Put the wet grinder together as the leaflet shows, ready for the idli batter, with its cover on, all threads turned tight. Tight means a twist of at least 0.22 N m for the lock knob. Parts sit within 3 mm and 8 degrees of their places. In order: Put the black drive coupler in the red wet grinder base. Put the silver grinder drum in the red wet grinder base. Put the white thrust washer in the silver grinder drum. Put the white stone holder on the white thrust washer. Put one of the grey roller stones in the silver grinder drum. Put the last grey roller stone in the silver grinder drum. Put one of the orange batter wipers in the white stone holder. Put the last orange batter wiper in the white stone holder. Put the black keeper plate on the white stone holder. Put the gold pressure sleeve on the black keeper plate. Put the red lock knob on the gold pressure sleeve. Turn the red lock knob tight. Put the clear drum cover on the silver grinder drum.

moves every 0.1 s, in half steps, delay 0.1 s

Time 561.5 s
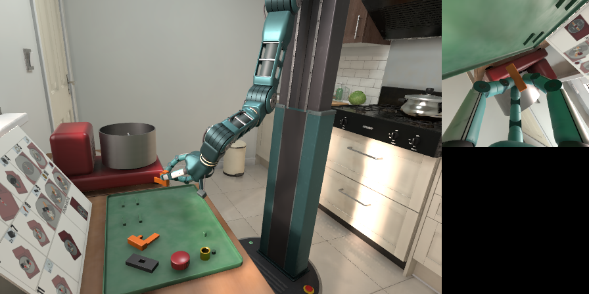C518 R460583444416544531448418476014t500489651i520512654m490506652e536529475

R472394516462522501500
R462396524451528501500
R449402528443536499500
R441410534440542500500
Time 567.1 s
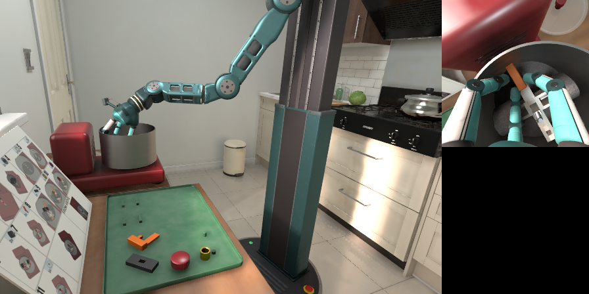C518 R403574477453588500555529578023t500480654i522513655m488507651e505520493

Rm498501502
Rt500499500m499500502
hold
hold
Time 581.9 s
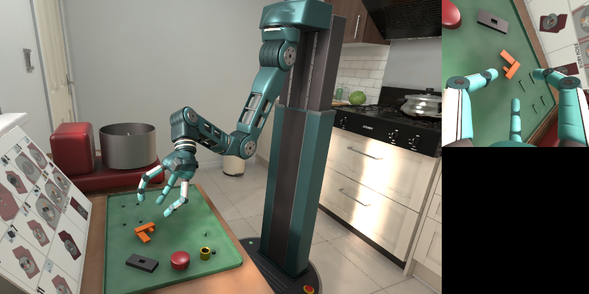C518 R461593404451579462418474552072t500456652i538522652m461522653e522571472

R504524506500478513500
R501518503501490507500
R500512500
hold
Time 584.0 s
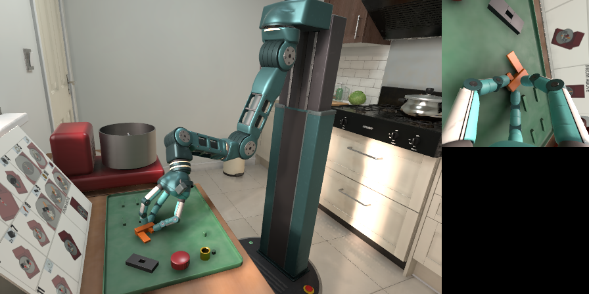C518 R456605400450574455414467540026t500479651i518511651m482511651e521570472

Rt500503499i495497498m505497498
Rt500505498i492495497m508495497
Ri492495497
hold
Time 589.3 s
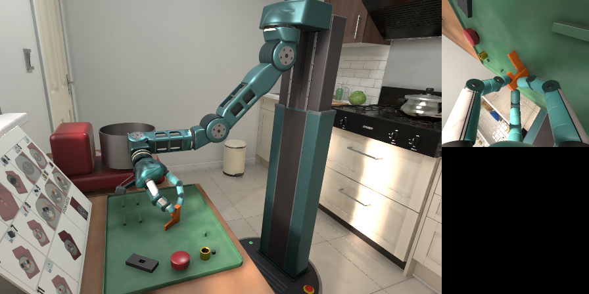C518 R469599410563569464512536592020t500479652i512507649m482510652e496555472

Ri510506502
Ri509505502
Ri506503502m497502501
hold
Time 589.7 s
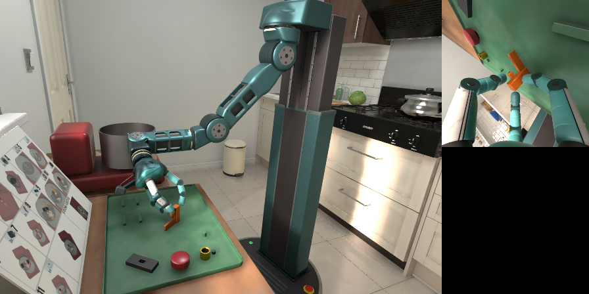C518 R469599410563569464512536592037t500473652i522513652m477513652e496555472

hold
R492492503i501501500
R482482509t500499501
R475466515498502504500
R475452519497504510500
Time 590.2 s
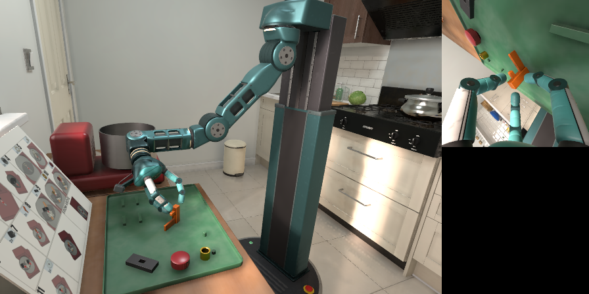C518 R466595412562569464513537592039t500472653i524514652m476514653e494554472

R485452517496508522500
R506466512492512536500
R522478506488516543500
R530486503485518549500
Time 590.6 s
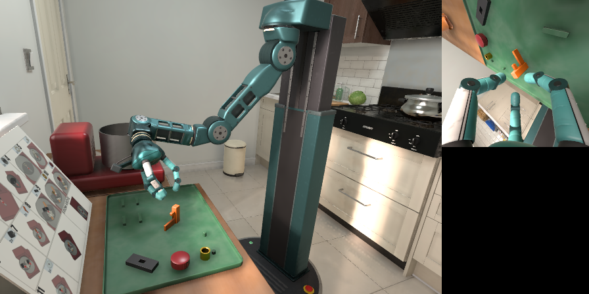C518 R465588414546578457511543590039t500472653i524514652m476514653e504563477

R536494504482522556500
R539500506477522562500
R543506507474522563500
R544512506471522564500
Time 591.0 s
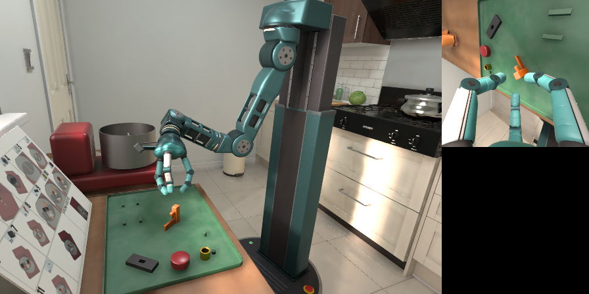C518 R471587415504581442503558581039t500472653i524514652m476514653e530576486

R542518505470522563500
R538524505470520559500
R530528506469518551500
R524532505472516544500
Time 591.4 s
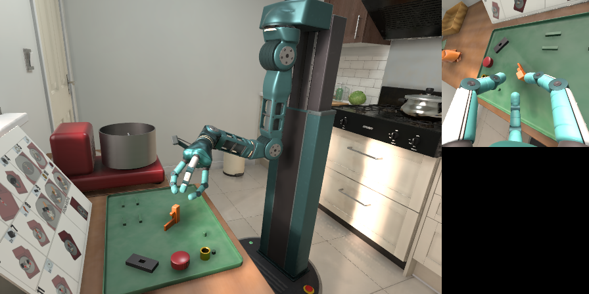C518 R478590416463560429486572568039t500472653i524514652m476514653e558577498

R518534504476514535500
R509530504484510523500
R503526504492506512500
R502516501497502505500
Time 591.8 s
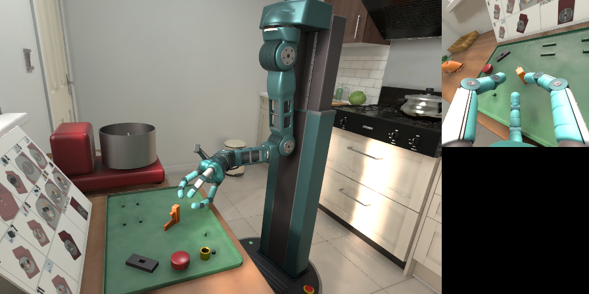C518 R481596417445539426475577559039t500472653i524514652m476514653e564576502

hold
hold
hold
Rt500507500m504498501
hold
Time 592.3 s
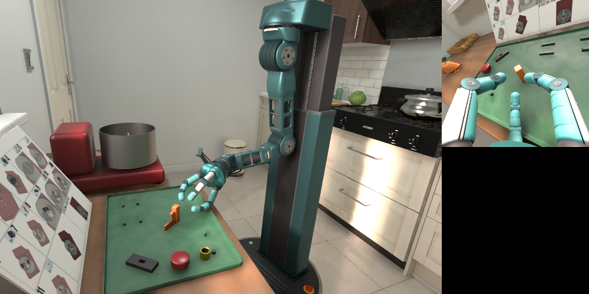C518 R481597417444538426474577559039t500472653i524514652m476514653e564576502

Rt500507500m505497500
Rm505497499
hold
hold
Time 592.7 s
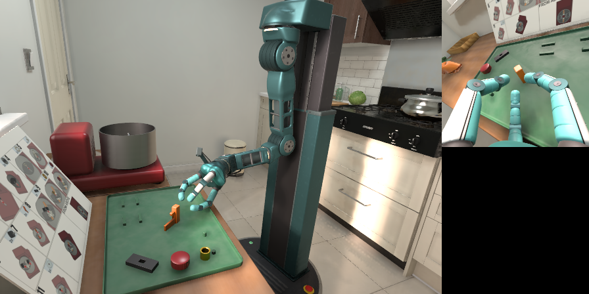C518 R481597417445538426474577559029t500480653i524514652m481511653e564576502

hold
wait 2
R490506493500494500500
R478510485500492500500
R473514478500494500500
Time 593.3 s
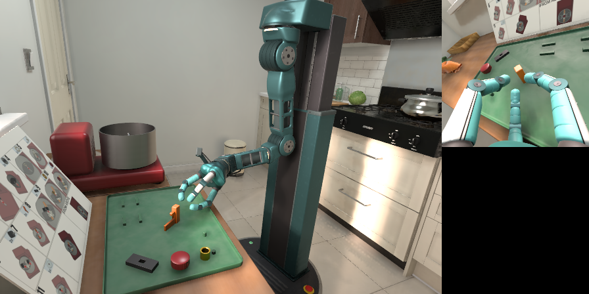C518 R480597416446538425473577558028t500480653i524514652m483510653e561577500

R476516471
R484514474
R487508480
R494504490
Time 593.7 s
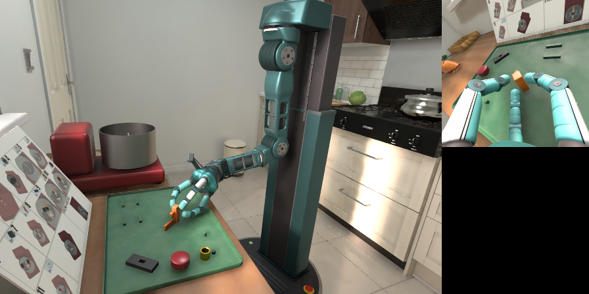C518 R475600410448538424472577557028t500480653i524514652m483510653e555578497

hold
hold
R500500500
Rt500506500i496498501m504498501
hold
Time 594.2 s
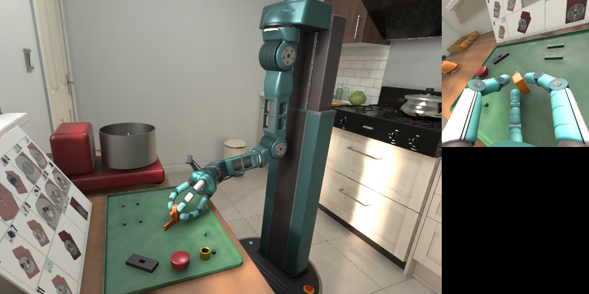C518 R475601409448538424472577557027t500482653i523513653m483510653e555578497

Rt500506499
Ri495497499m505497499
Ri494497499
Rt500503500
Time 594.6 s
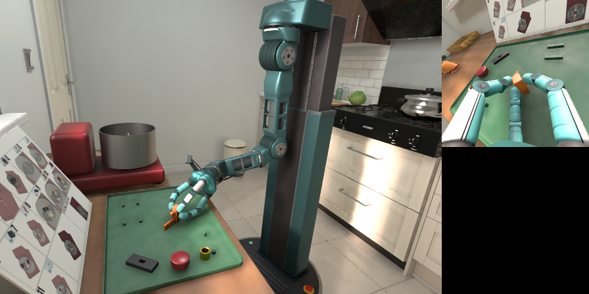C518 R475601409448538424472577557017t500487652i520512654m488507653e555578497

Rt500504500i494497499m504498498
Rt500505499i493496497m505497497
Rt500505499i492495497m506496497
Rt500504498m506496497
Rt500503498
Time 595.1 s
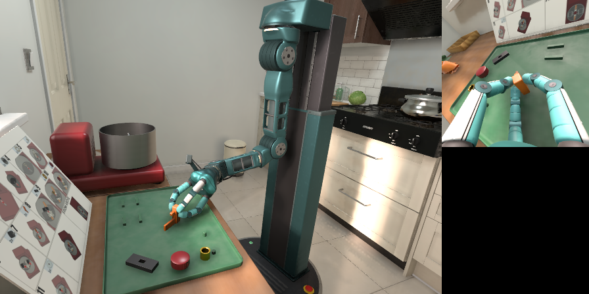C518 R475601409448538424472577557014t500489653i520511654m490506652e555578497

hold
hold
R500486500
R500472500
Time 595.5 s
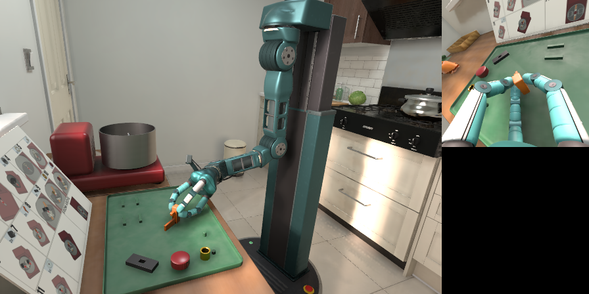C518 R475601409448538424472577558013t500489652i520512654m491505652e555578497

R500466500
R500468500
R500472500
R500480500
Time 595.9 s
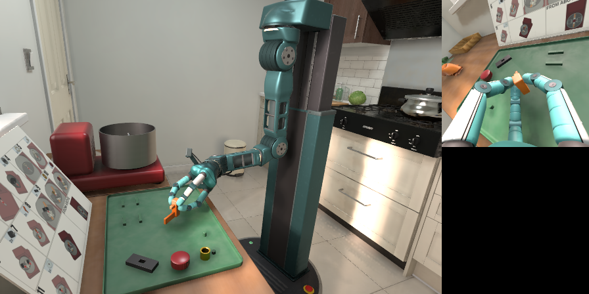C518 R475594409448538424472577558013t500489652i520512654m491505652e556578498

R500490500
hold
hold
hold
R500498500
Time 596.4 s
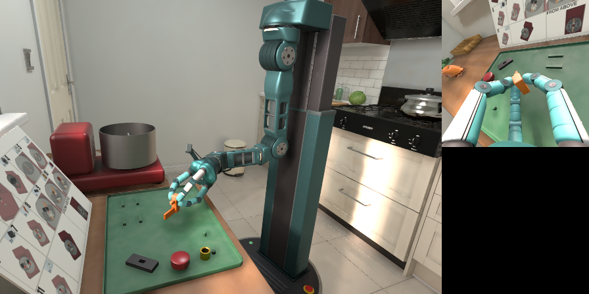C518 R475592409448538424472577558013t500489652i520512654m491505652e556578498

R500488500e500488500
R500474500e500472500
R500462500e500460500
R500452500e500456500
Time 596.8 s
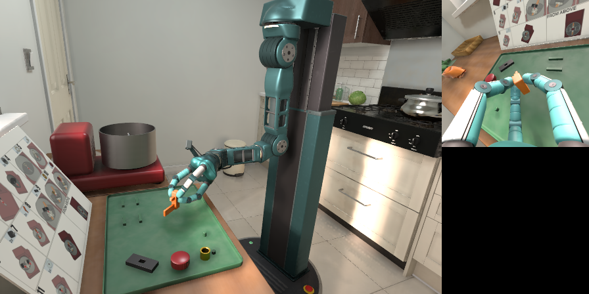C518 R475587409448538424472577557013t500489652i520512654m491505652e556573498

R500444500e502456501
R500450500e502456501
R500454500e502456501
R500456500e500456500
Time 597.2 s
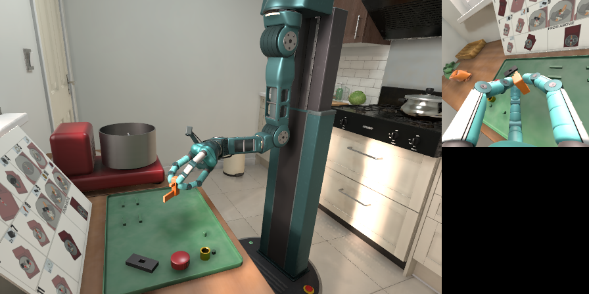C518 R475576409448538424472577558013t500489652i520512654m491505652e556564498

R500456500e500456500
R500458500e500456500
R500458500e500456500
R500456500e500456500
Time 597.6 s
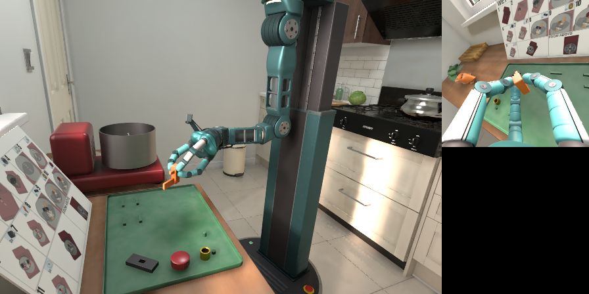C518 R475567409448538424472577558013t500489652i520512654m491505652e556554498

R500456500e500456500
R500456500e500456500
R500458500e500456500
R500460500e500456500
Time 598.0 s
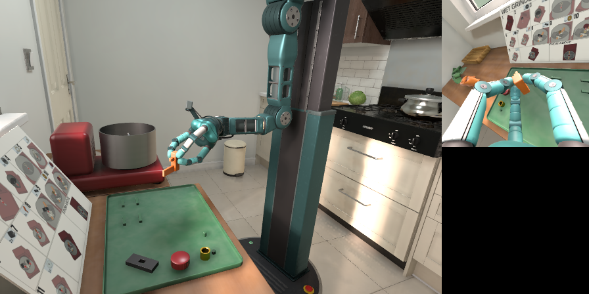C518 R475558409448538424472577558013t500489652i520512654m491505652e556545498

R500470500e500458500
R500482500e500474500
hold
R500500500
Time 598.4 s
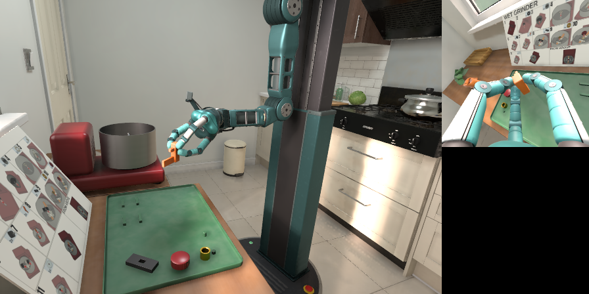C518 R475554409448538424472577558013t500489652i520512654m491505652e556539498

hold
hold
R495484511509502495500
R487472523520506492500
R473464542531514486500
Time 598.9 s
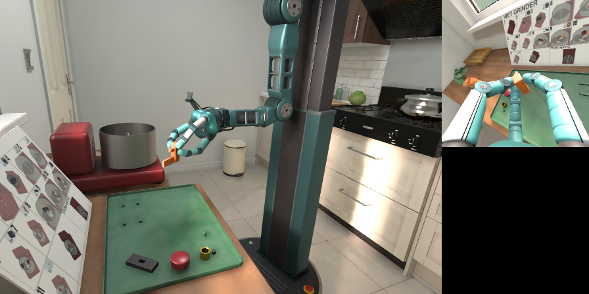C518 R474552411448542426474575561013t500489652i520512654m491505652e556539498

R461466559540520482500
R449466573545526475500
R441472585545530471500
R436478591544532468500
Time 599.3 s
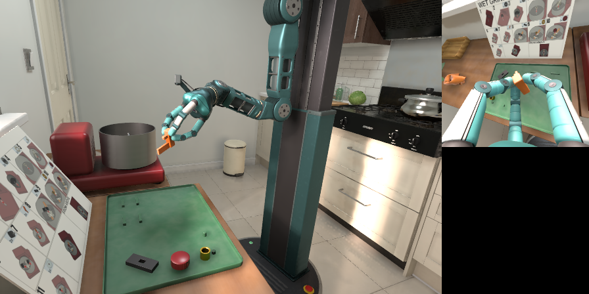C518 R465546424446568449494557582013t500489652i520512654m491505652e549540493

R438482592542530467500
R438484592539530465500
R438486592537530465500
R438488592530530475500
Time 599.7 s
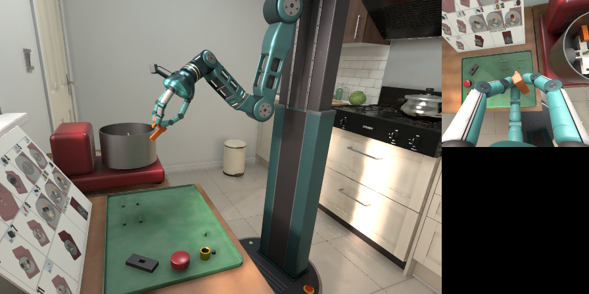C518 R453543444458589482523530593013t500489652i520512654m491505652e527537487

R440490593521528488500
R441494594518526495500
R441496594518526495500
R440500588521524479500
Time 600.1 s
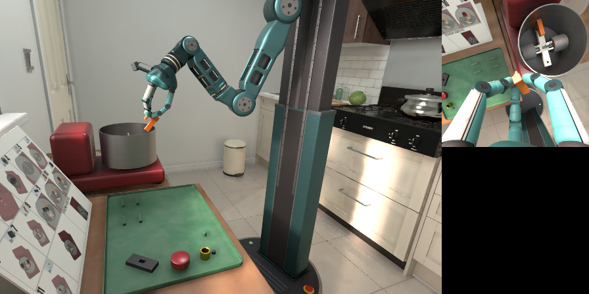C518 R440541465465594504544513589013t500489652i520512654m491505652e515533488

R439504584524524460500
R445506569522520446500
R458508551516516439500
R469512536513514440500
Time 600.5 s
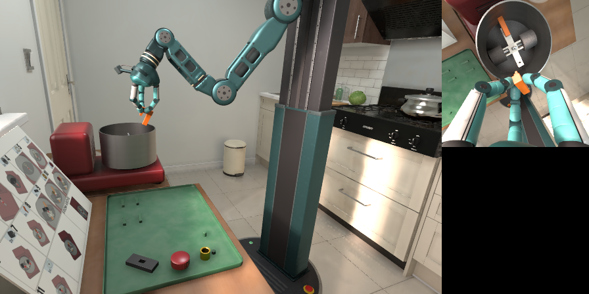C518 R429543483503597523556480580013t500489652i520512654m491505652e493518489

R481522526511512450500
R490538517507508463500
R498552508
R502562501500500496500
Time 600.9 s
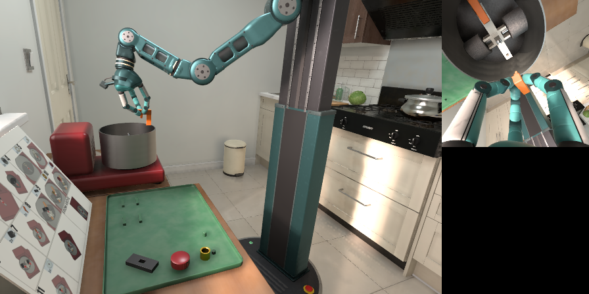C518 R426548487531591527553460575013t500489652i520512654m491505652e482507489

R503566499
R502564501
R504564502
R502554501
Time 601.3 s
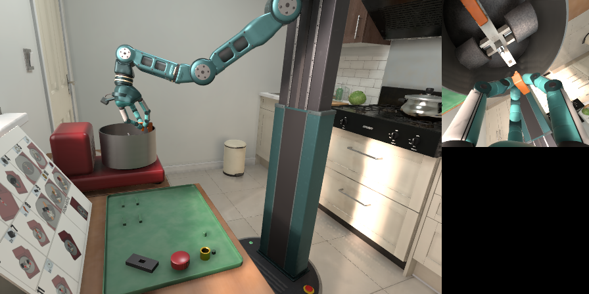C518 R427562487531591527552460575013t500489652i520512654m491505652e484510489

R500538500
R500524500
hold
hold
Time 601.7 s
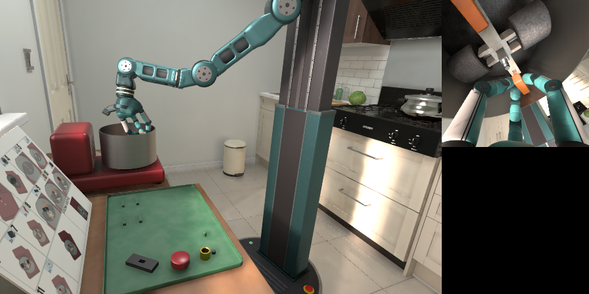C518 R427569487531591527553460575013t500489652i520512654m491505652e485510489

hold
R503504499
R503510499
R503514499
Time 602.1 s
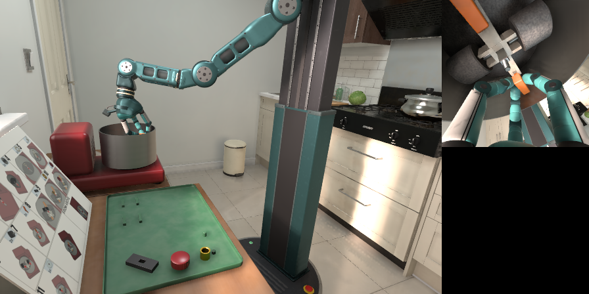C518 R427570487531591527553460575013t500489652i520512654m491505652e485511489

R500516500502500501500
R500514500
R499512502500498500500
R499512502500496500500
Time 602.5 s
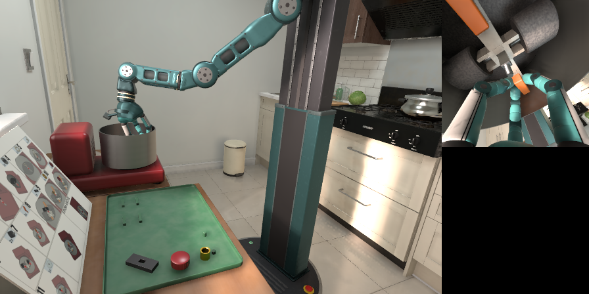C518 R428573487531591528553460575013t500489652i520512654m491505652e485511489

R499510502500496500500
hold
hold
Rt500496501m497501501
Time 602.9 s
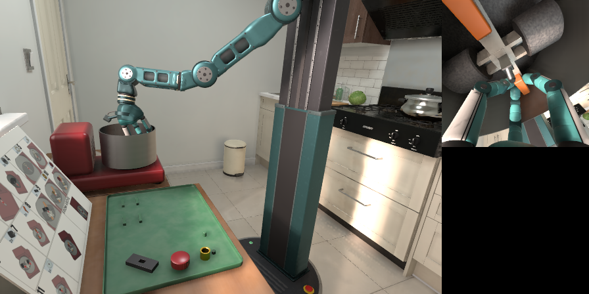C518 R427574487530591528551460576013t500490652i520512654m491505652e485510489

Rt500494502m496502502
Rt500493501i496498498m496502500
Rt500494500i498499498m496502500
Ri500500499m496502500
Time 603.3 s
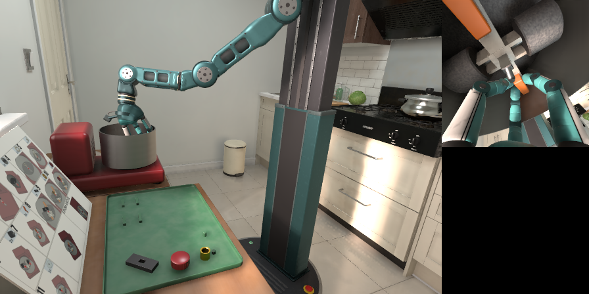C518 R428574488530591528551460576017t500487651i520512654m487507652e485511489

Rt500494501i502501500m496502500
Ri503502501m496502500
Rt500495503i504502501m500500499
Rt500498503i501501501
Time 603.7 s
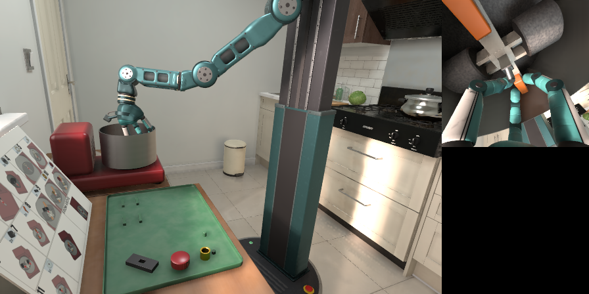C518 R428574488530591528551460576023t500486650i522513654m483510652e485511489

Rt500501502m502499499
R500504500t500502502i498499500m502499500
hold
Rt500499502
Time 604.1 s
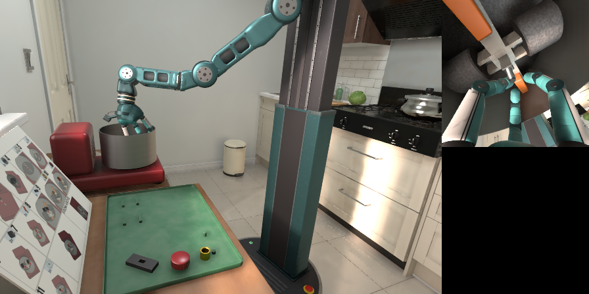C518 R427574487530591528551460576019t500489652i523513655m485508652e485510489

Rt500495502
Rt500494501
R502500501t500492500i493496497m499501500
R502484501t500486501i498499498m494503501
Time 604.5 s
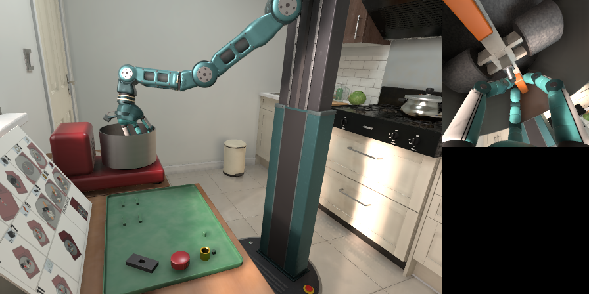C518 R427574487530591528551460576019t500488652i522513655m486508652e485511489

R500462500t500479500i504502498m489506500
R498434499t500481500i510506499m486508500
R499418497501498503500t500491500i508505500m490506500
R507426486501494516500t500499500
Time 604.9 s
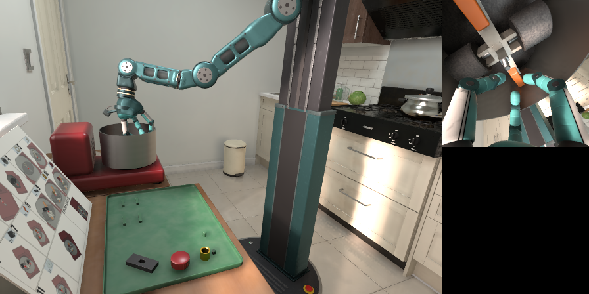C518 R427565487530591528551460576045t500466652i525515652m475514652e485511489

R514442471500490531500m499501500
R519454456499486544500
R525462439498478555500
R532472420496474558500
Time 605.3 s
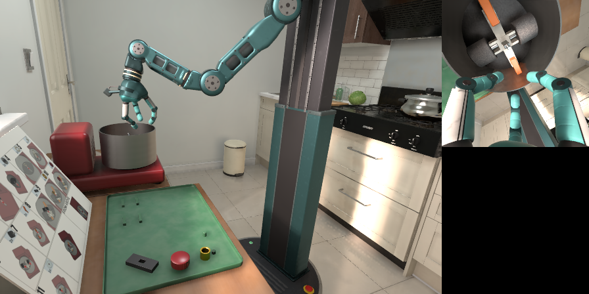C518 R429553481503596529553474581049t500467652i528516653m472516652e498523486

R534480406496472554500
R534484397496470545500
R533490394496470531500
R532496393498472519500
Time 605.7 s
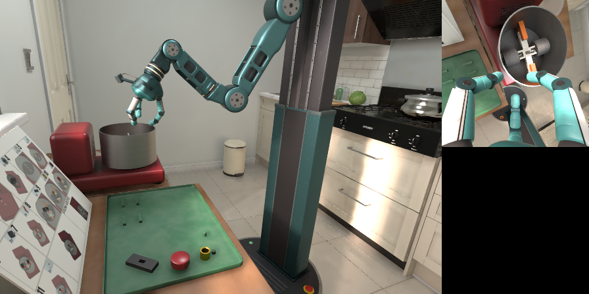C518 R435548461464590523541494591049t500467652i528516653m472516652e516532481

R529500394500476509500
R529502394503478504500
R532502393502476501500
R532504393501476503500
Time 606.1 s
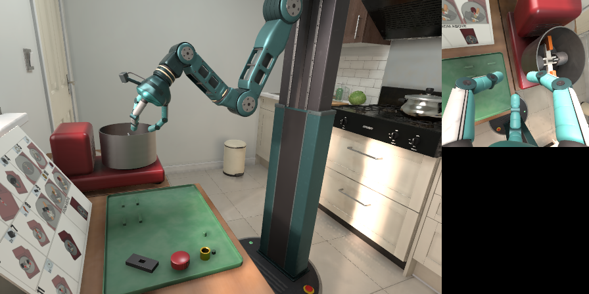C518 R441548438454587516524495597049t500467652i528516653m472516652e519532474

R531506395501478503500
R531508395501480503500
R531510395501480503500
R529510394501480503500
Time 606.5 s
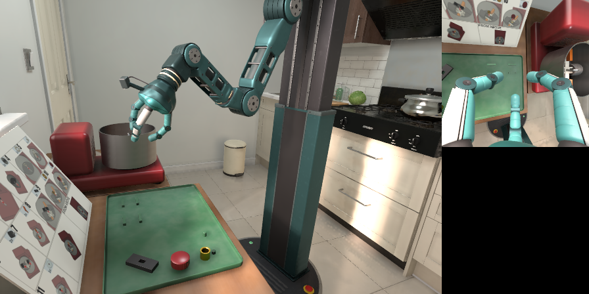C518 R447549416451586510509494599049t500467652i528516653m472516652e520530465

R531512395502480501500
R531514395504482500500
R531518395508484497500
R528520396510486494500
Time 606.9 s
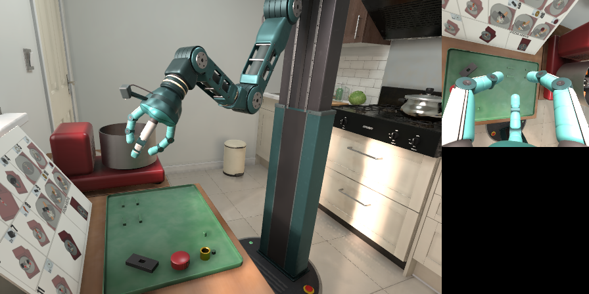C518 R454552393449586507496490599049t500467652i528516653m472516652e520524454

R526520399513488491500
R525522408513492491500
R521524424512494493500
R516524443509496495500
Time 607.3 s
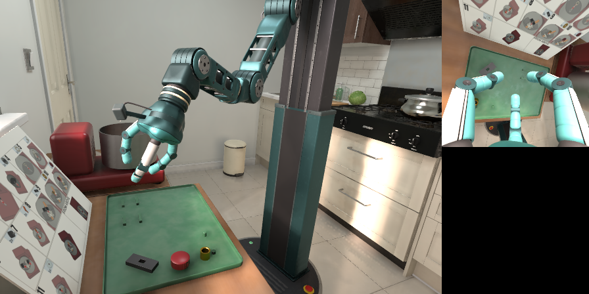C518 R459557373454588512488480597049t500467652i528516653m472516652e517511438

R511520463506496496500
R505516480504498497500
hold
hold
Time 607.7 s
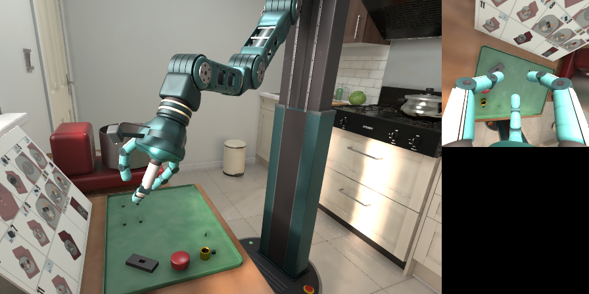C518 R461561366455588516486476596049t500467652i528516653m472516652e516504432

R499502502
hold
R500502500
R500508500e500508500
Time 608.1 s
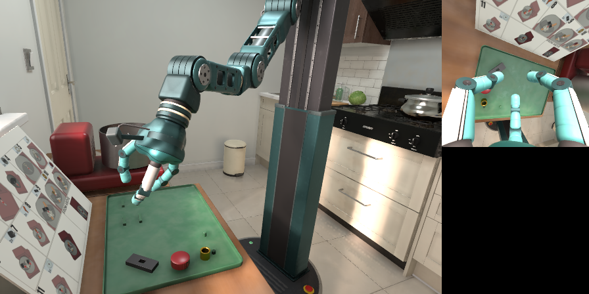C518 R461561366455588515486476596049t500467652i528516653m472516652e516505433

R500520500e500520500
R500532500e500534500
R500544500e500542500
R500554500e500544500
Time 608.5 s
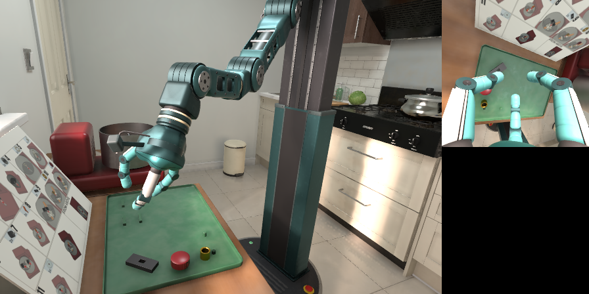C518 R461566366455588515486476596049t500467652i528516653m472516652e516511433

R500554500e500542500
R500542500e500542500
R500538500e500542500
R500540500e500542500
